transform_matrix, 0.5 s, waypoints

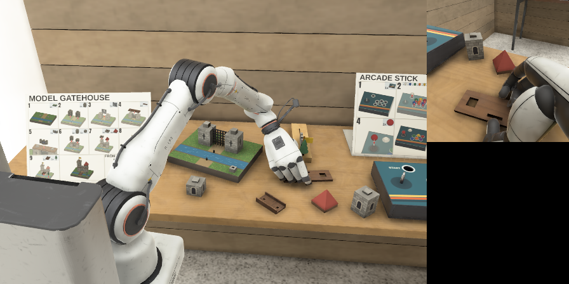R 566 -432 4, 13 -53 -84, -97 -23 0, 28, tips 24 31 156, 24 100 157, 9 61 106, -14 57 94, -30 56 84. Base. Camera -521 -351 794, 83 18 -53, 21 -98 -1
matrix: 0.198 -0.972 0.126 0.566 -0.816 -0.235 -0.529 -0.432 0.543 0.002 -0.840 0.004; gripper: 0.028; thumb: 0.024 0.031 0.156; index: 0.024 0.100 0.157; middle: 0.009 0.061 0.106; ring: -0.014 0.057 0.094; little: -0.030 0.056 0.084
base: 0.000 0.000 0.000

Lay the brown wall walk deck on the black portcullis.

matrix: 0.199 -0.972 0.126 0.567 -0.816 -0.235 -0.529 -0.432 0.543 0.003 -0.839 0.004; gripper: 0.024; thumb: 0.023 0.035 0.156; index: 0.023 0.098 0.157; middle: 0.009 0.061 0.099; ring: -0.014 0.058 0.087; little: -0.029 0.057 0.079
